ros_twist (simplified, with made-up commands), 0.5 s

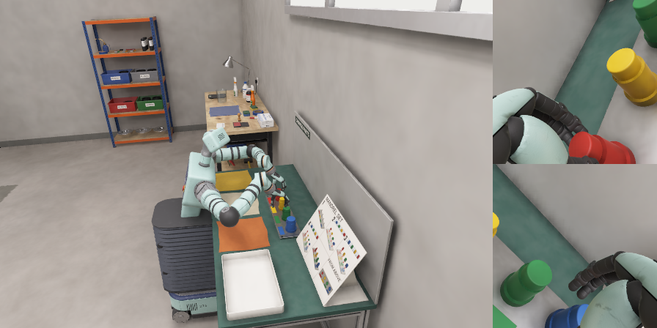R 492 -292 134, 0 0 -100, 100 0 0, 53, tips 12 6 104, 18 72 105, 4 72 105. L 541 -54 83, 0 1 -100, -90 44 0, 20, tips 12 -22 104, 19 -54 106, 3 -53 105. Base. Camera 189 -1733 1131, 8 89 -45, 99 -12 -4

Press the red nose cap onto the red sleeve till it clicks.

right_twist: {linear: {x: 0.000, y: 0.000, z: 0.000}, angular: {x: 0.00, y: 0.00, z: 0.00}}
right_gripper: {position: 0.053}
right_thumb: {thumb_x: 0.000, thumb_y: 0.000, thumb_z: 0.000}
right_index: {index_x: 0.000, index_y: 0.000, index_z: 0.000}
right_middle: {middle_x: 0.000, middle_y: 0.000, middle_z: 0.000}
left_twist: {linear: {x: 0.000, y: 0.000, z: -0.006}, angular: {x: 0.00, y: 0.00, z: 0.00}}
left_gripper: {position: 0.005}
left_thumb: {thumb_x: 0.004, thumb_y: 0.000, thumb_z: 0.000}
left_index: {index_x: 0.000, index_y: 0.000, index_z: 0.000}
left_middle: {middle_x: 0.000, middle_y: 0.000, middle_z: 0.000}
cmd_vel: {linear: {x: 0.000, y: 0.000}, angular: {z: 0.000}}
